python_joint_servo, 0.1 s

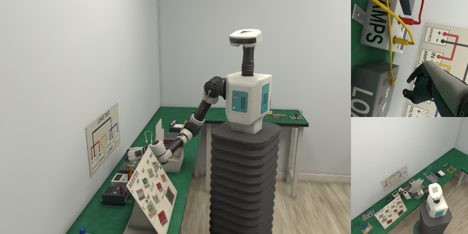R joints -14 31 90 -41 -66 27, 317 -581 112, -29 -81 -50, 93 -36 4, 8, tips 15 30 125, 15 63 125, 7 44 75, -10 40 66, -22 39 60. Torso joints 451. Base. Camera 1565 697 920, -77 -57 -30, -59 80 -1
arm.servo_j([-0.239, 0.545, 1.564, -0.714, -1.148, 0.477])
arm.gripper.move(0.008)
arm.move_thumb(0.015, 0.030, 0.125)
arm.move_index(0.015, 0.063, 0.125)
arm.move_middle(0.007, 0.044, 0.075)
arm.move_ring(-0.010, 0.040, 0.066)
arm.move_little(-0.022, 0.039, 0.060)
torso.move(0.451)
base.move(0.000, 0.000, 0.000)

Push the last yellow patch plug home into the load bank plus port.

arm.servo_j([-0.214, 0.511, 1.486, -0.761, -1.106, 0.513])
arm.move_index(0.015, 0.064, 0.126)
arm.move_middle(0.006, 0.044, 0.075)
arm.move_ring(-0.010, 0.040, 0.065)
arm.move_little(-0.021, 0.039, 0.060)
